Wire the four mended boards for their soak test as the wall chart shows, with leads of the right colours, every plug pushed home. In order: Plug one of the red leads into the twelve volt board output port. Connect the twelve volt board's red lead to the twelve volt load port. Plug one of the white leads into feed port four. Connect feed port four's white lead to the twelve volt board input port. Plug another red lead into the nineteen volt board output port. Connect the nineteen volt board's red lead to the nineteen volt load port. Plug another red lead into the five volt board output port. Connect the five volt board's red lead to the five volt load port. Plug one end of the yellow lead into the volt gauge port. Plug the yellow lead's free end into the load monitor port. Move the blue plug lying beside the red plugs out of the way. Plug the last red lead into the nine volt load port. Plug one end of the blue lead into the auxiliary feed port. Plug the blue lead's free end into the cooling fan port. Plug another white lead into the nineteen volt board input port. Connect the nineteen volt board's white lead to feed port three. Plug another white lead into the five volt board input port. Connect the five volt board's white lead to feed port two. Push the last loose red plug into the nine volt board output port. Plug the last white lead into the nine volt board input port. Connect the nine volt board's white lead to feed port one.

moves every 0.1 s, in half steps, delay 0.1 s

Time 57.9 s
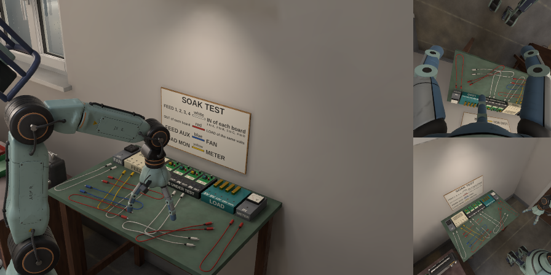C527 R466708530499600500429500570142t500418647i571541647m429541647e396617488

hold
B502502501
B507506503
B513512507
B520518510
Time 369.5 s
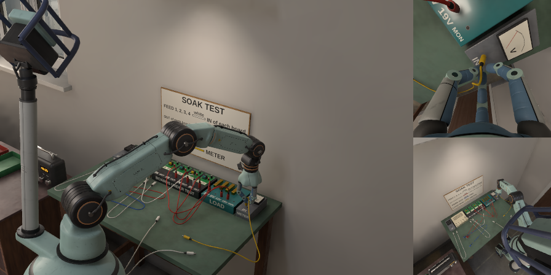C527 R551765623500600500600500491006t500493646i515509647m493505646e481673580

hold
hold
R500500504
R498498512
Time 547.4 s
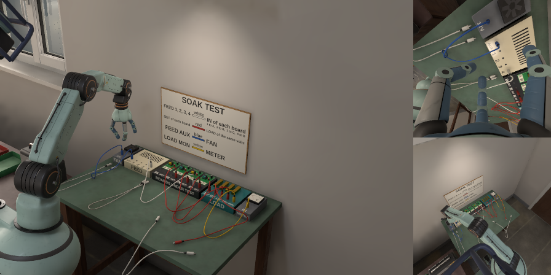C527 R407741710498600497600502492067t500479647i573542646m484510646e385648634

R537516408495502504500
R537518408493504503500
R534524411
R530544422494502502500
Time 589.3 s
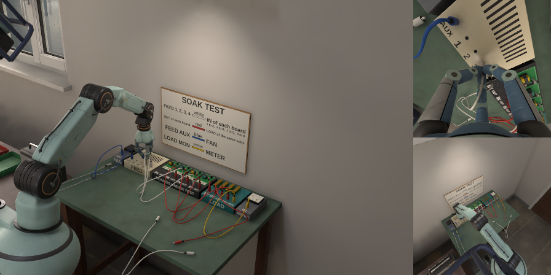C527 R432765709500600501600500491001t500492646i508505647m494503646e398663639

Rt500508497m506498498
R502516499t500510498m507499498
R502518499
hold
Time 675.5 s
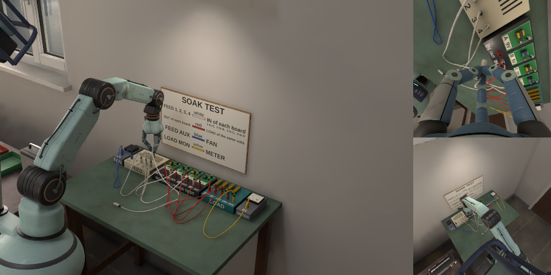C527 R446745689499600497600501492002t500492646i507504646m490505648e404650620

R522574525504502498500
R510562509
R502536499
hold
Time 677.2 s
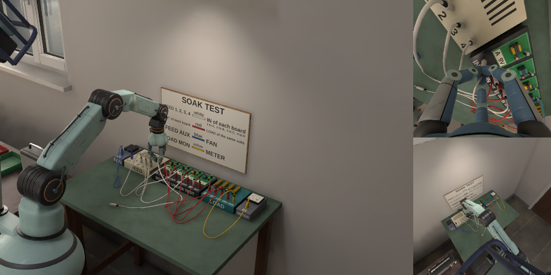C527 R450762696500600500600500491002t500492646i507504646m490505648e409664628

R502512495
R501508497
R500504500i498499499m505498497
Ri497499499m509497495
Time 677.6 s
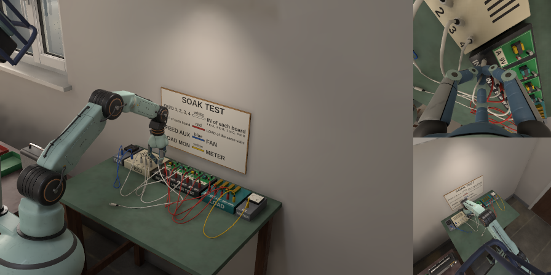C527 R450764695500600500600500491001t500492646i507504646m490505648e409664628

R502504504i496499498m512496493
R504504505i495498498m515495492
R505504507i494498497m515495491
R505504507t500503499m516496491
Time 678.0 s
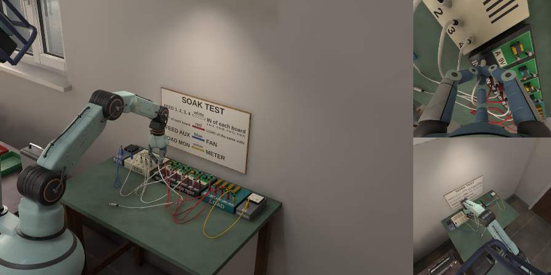C527 R450764695500600500600500491000t500492646i506503646m491504647e410665628

R502504506t500504499i493498497
Rt500505499
Rt500506499i492498496m516496491
hold
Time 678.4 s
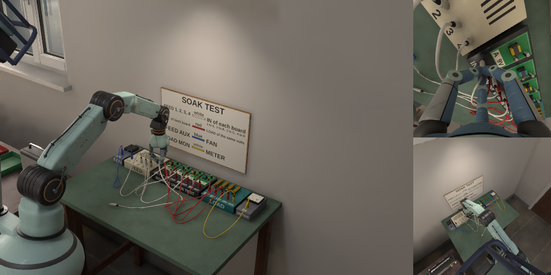C527 R451764696500600500600500491000t500494646i506504646m491506647e410666628

hold
R497510499
R497514499
R497514499
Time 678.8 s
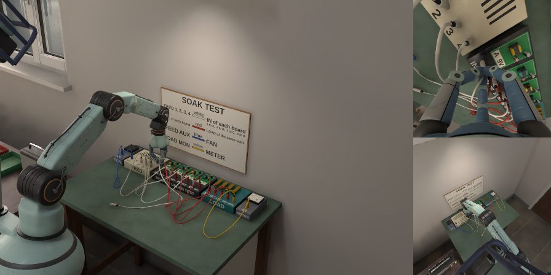C527 R451764696500600500600500491000t500496646i506506646m491507647e410666628

R500514500
R500516500t500497499i500495499m507492496
R498518501t500495498i499493498m509489494
Rt500494499i499491498m509488494
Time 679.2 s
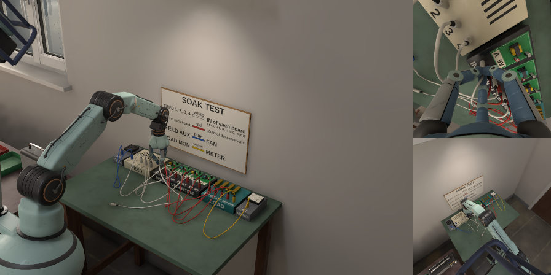C527 R451765696500600500600500491000t500493646i506504646m491505647e410666629

R498516501t500498499i497494498m510490494
R500516500t500503500i496498499m512494494
R499518498t500506500i494503499m515498493
hold
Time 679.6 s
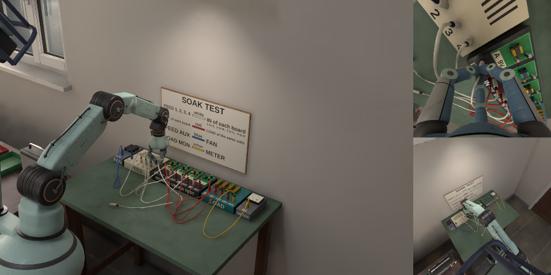C527 R451765696500600500600500491002t500489645i507499645m491501646e410666629

R500520500i498505500m505503498
Ri497506500m508503497
Ri496507499m511502496
Ri494506499m514499495
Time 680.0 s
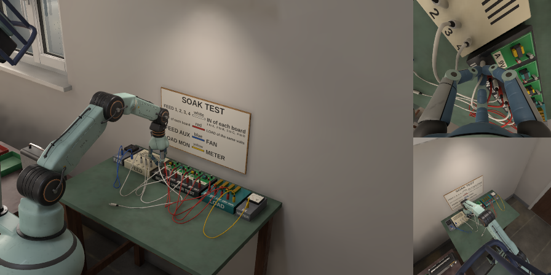C527 R451766696500600500600500491001t500492645i507504646m492505646e410666629

Ri492504499m512498496
Rt500502500i489502499m510496497
hold
hold
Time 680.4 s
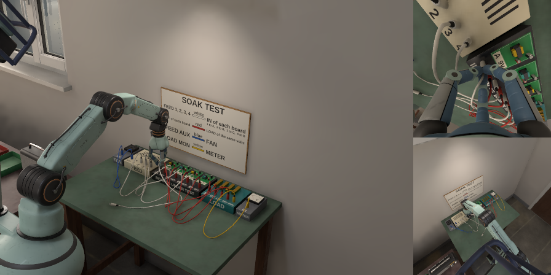C527 R451766696500600500600500491001t500493646i508505647m493506647e410666629

R499504498
R499496498
R500498500i497498497m503496497
Rm503494496
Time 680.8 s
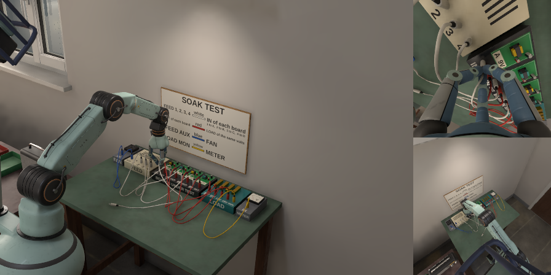C527 R451765696500600500600500491001t500493646i508505648m492506648e410666629

R499500498i498498497m503493496
Ri495498496m504495496
Ri493497495m503497498
Rt500490500i506504500m493504500
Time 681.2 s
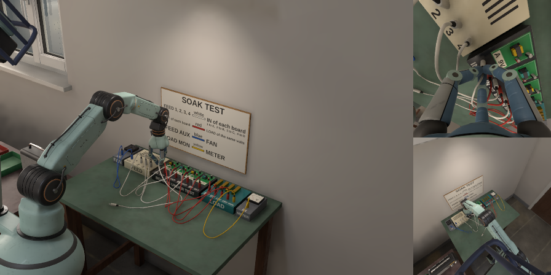C527 R450765696500600500600500491001t500493646i508504646m492505647e410666628

Ri506504500
Rt500488501i507505500m493504500
Rt500493501i509505501
Ri510506501
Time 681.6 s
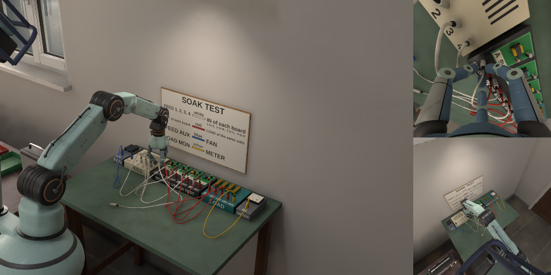C527 R450765696500600500600500491019t500482646i514508646m485508647e410666628

Ri510506502
Ri511506501
Ri511506501
Ri511506500
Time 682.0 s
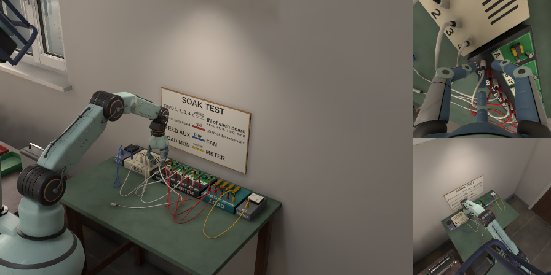C527 R450765696500600500600500491031t500479647i527515648m484509647e410666628

Ri511506500
Ri511506500
Ri511507499
Ri509505499
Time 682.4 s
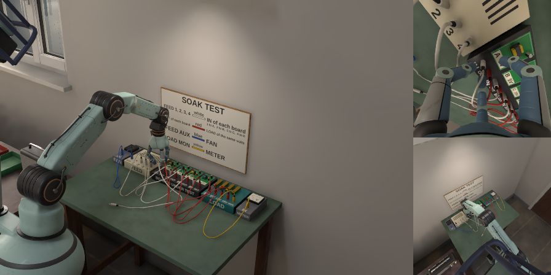C527 R450765696500600500600500491041t500479647i540523648m484509647e410666628

R503494503
R510470513
R515444520500498500500
R512422517500486500500
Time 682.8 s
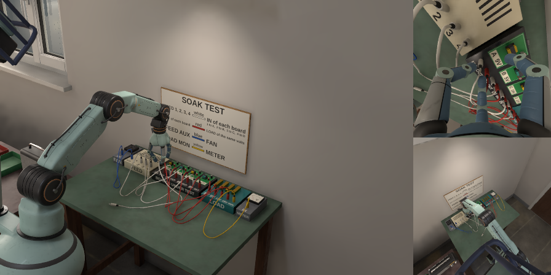C527 R452761698500600500600500491046t500479647i547527647m484509647e410666629

R503416501500470500500
R480442463500454500500
R458472429500444500500
R449490413500440500500
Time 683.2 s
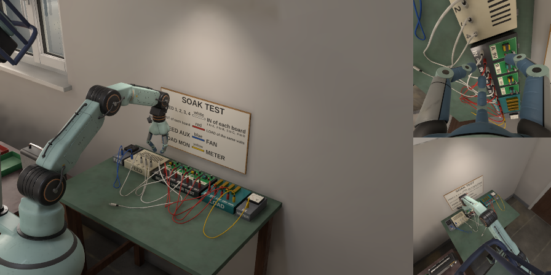C527 R450746694500600500598500518046t500479647i547527647m484509647e408659625

R449498411498438501500
R449502411498438501500
R449504413498440501500
R449504411498440501500
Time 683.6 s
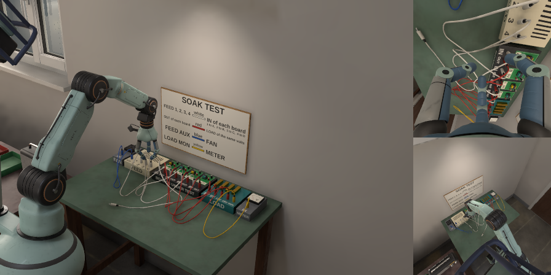C527 R439746674500600501580500560046t500479647i547527647m484509647e400641612

R449502411498438501500
R449502413498440501500
R449504413498440501500
R449504413497438499500
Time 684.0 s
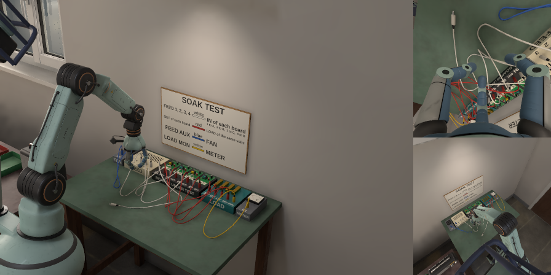C527 R427747655500600500544500590046t500479647i547527647m484509647e393630599

R451510417497440499500
R456534428498442501500
R466560441498440501500
R481580467498444501500
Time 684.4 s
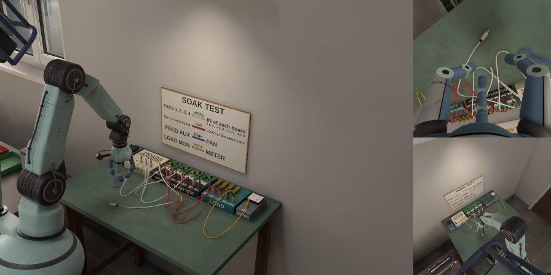C527 R417752637500600500499500600046t500479647i547527647m484509647e387624589

R493590488500452500500
R498584496500472500500
R499564498500490500500
R500534500
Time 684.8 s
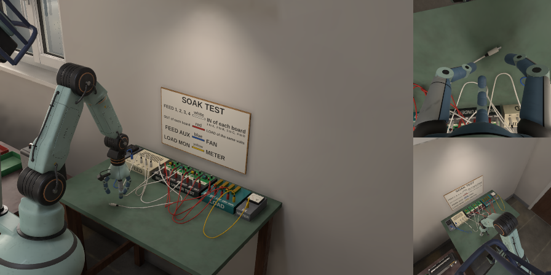C527 R415770634500600500471500596046t500479647i547527647m484509647e393630599

hold
hold
hold
R498518496499500498500
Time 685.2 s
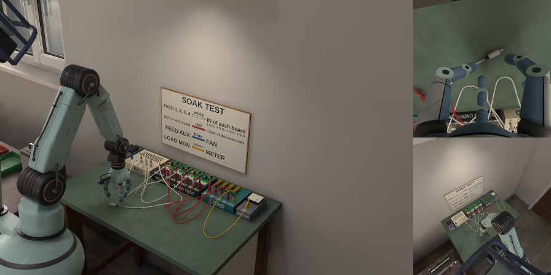C527 R415773634500600500470500596046t500479647i547527647m484509647e395632602

R499534492
R500534496
R499526498
R497516499
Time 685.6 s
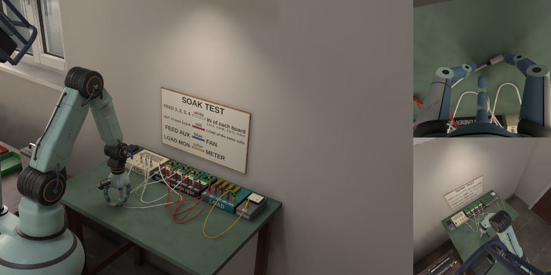C527 R415779633501600500470501596046t500479647i547527647m484509647e397635606

R498508501
R498508501
R496510502
hold
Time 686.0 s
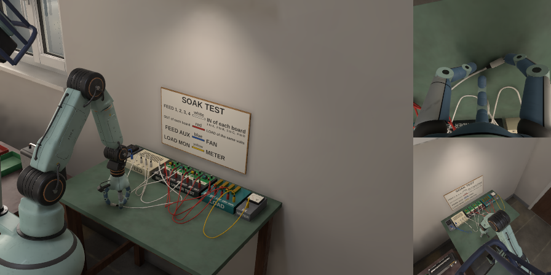C527 R414781633501600500470501596046t500479647i547527647m484509647e398637608

Ri500501500
Ri499501500
hold
Ri499501499
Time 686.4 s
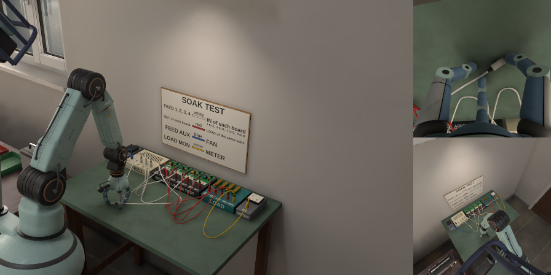C527 R414782633501600500470501596047t500479647i547527647m484509647e399638608

Rt500510500m507496500
Rt500511500i499500499
Rt500512498i500499500m508496499
Ri501499501m506496498
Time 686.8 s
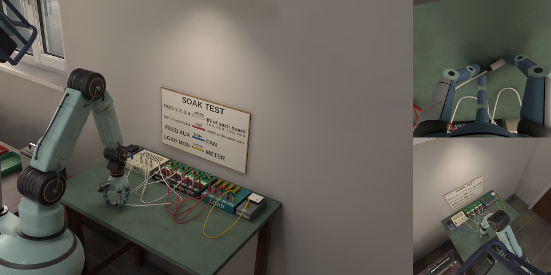C527 R414782633501600500470500596036t500489647i546528646m489506647e398638608

Rt500504499
hold
Ri500499501
hold
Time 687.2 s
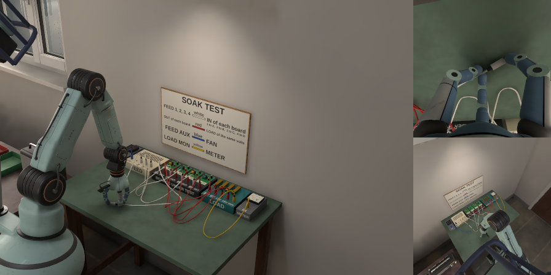C527 R414782633501600500470500596033t500492647i548527647m491506647e399638608

hold
Ri498500500
hold
Ri497501499
hold
Ri498501499
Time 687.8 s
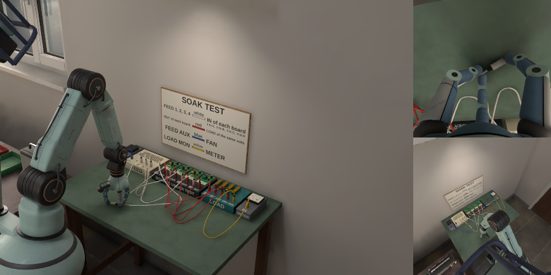C527 R414782633501600500470500596033t500492647i547527647m491506647e398638608

Ri499500499
Ri500499499
Ri502498500
R502500499502498504500i503498501
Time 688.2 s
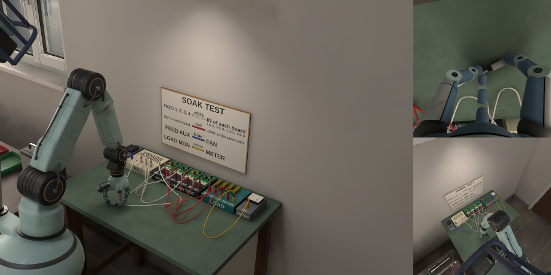C527 R414782633501600500470500596032t500492647i546528646m491506647e399638608

R503498497503498512500i502499501
R505496496503500523500i500500501
R506496498504500531500
R506498499508500534500i499501500
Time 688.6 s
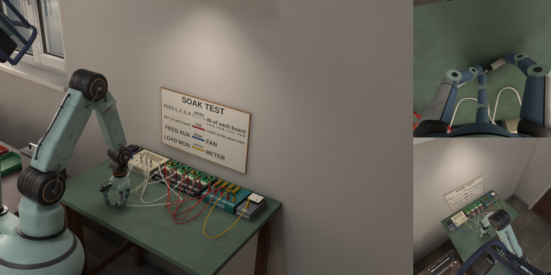C527 R414782633492600501470496595033t500492647i548526647m491506647e401638607

R504498500509500535500
R504498500509500535500
R506498499509498535500
R506498499507498536500
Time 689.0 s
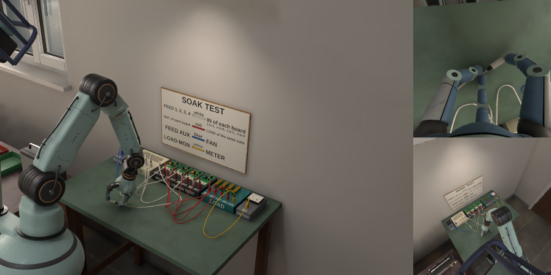C527 R415781633466594507473483595033t500492647i547527647m491506647e410642605

R506500498507500536500
R506500498509500535500
R506502498509500535500
R506504498507500536500
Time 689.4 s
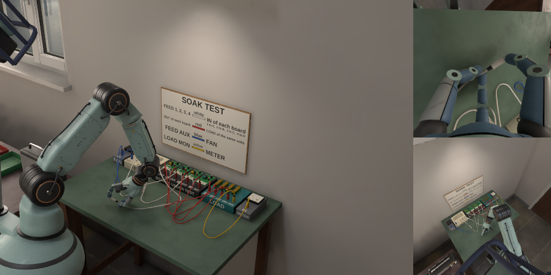C527 R415780633442581512479471593033t500492647i547527647m492506647e421650605

R506504498507500536500
R504504498506500528500
R502502499504500514500
hold
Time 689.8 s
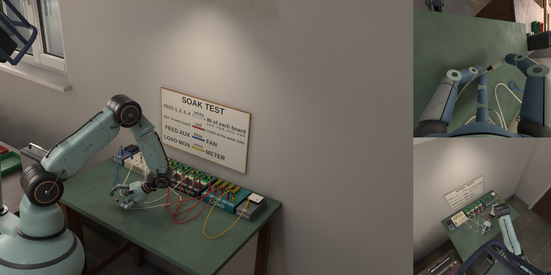C527 R416780633424563516487462591033t500492647i547527647m492506647e431661606

hold
hold
hold
R506500499
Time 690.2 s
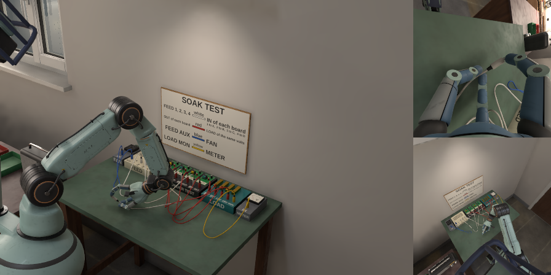C527 R416780633423562516488461591033t500492647i547527647m492506647e432662606

R512500497
R514500496
R514500498
R508500499
